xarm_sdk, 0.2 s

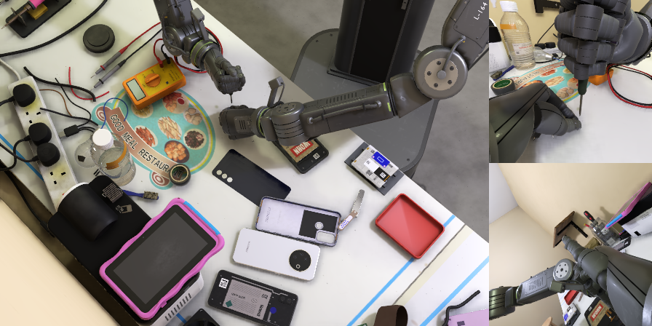R 382 -188 148, -18 98 10, 98 16 15, 0, tips 59 78 67, 20 36 49, 5 35 43, -10 34 39, -24 31 40. L 407 -237 11, -54 -35 -77, -55 84 0, 0, tips 15 -36 105, 14 -45 106, 6 -36 60, -8 -34 54, -18 -33 48. Base. Camera 1045 67 1380, -36 -16 -92, -34 94 -3
right.set_servo_cartesian([382.0, -188.1, 147.6, 55.1, -79.6, -135.4])
right.set_gripper_position(0)
right.move_thumb(58.6, 77.7, 67.2)
right.move_index(19.6, 36.0, 49.0)
right.move_middle(4.6, 34.7, 43.0)
right.move_ring(-10.5, 34.1, 38.5)
right.move_little(-23.7, 30.8, 40.5)
left.set_servo_cartesian([407.5, -237.4, 11.0, -179.9, -40.0, -146.9])
left.set_gripper_position(0)
left.move_thumb(14.6, -36.0, 105.0)
left.move_index(13.9, -44.8, 106.0)
left.move_middle(5.6, -36.1, 60.0)
left.move_ring(-8.0, -34.0, 53.7)
left.move_little(-17.8, -33.0, 48.2)
base.move(0.0, 0.0, 0.0)

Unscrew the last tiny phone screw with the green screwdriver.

right.set_servo_cartesian([382.1, -188.1, 147.5, 55.2, -79.6, -135.5])
right.move_thumb(54.1, 80.6, 67.1)
right.move_index(19.7, 38.3, 46.4)
right.move_middle(4.4, 37.7, 43.7)
right.move_ring(-11.0, 36.1, 37.9)
right.move_little(-23.9, 31.9, 39.5)
left.set_servo_cartesian([407.5, -236.6, 9.5, -179.9, -39.8, -146.9])
left.set_gripper_position(26)
left.move_thumb(12.6, -27.4, 105.0)
left.move_index(12.8, -51.7, 105.9)
left.move_middle(5.6, -36.2, 61.4)
left.move_ring(-8.1, -33.9, 54.8)
left.move_little(-17.8, -33.0, 49.7)
base.move(0.0, -0.2, 0.0)
